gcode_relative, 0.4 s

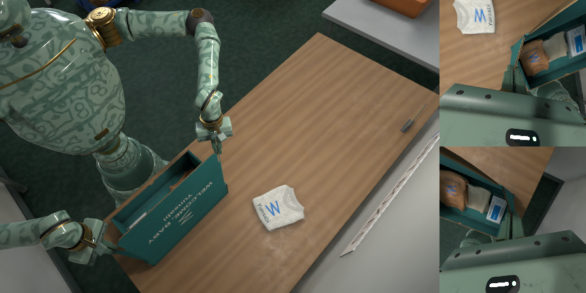R 538 -207 280, 23 13 -97, 56 -83 2, 3. L 539 235 279, 22 -16 -96, -60 -80 -1, 3. Base. Camera 914 -32 1128, -39 29 -87, 71 70 -9

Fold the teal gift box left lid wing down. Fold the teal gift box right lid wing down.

T1 G91 G1 X-6.0 Y12.8 Z-0.2 A0.2 B-0.3 C-13.9 S4.6
T2 G91 G1 X-6.3 Y-12.8 Z0.0 A0.2 B-0.2 C14.0 S4.6
